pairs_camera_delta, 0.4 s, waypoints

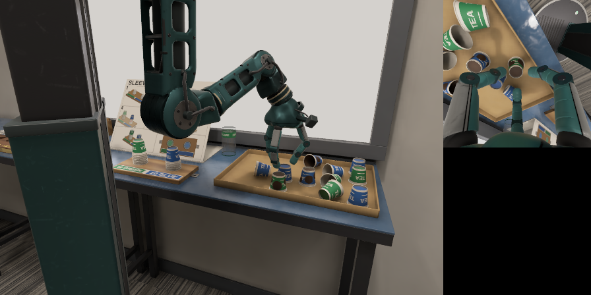R 157 30 742, 0 95 31, -100 -1 2, 46, tips 0 -31 152, 27 16 152, -28 16 153. Base. Camera 356, -1 -95 -31

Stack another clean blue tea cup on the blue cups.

position x=+153 y=+34 z=-59 rotation rx=-0.1 ry=+22.7 rz=+6.7 grip=+1 thumb thumb_x=+0 thumb_y=+0 thumb_z=+0 index index_x=+0 index_y=+0 index_z=+0 middle middle_x=+0 middle_y=+0 middle_z=+0 | base forward=+0 left=+0 turn_left=+0.0
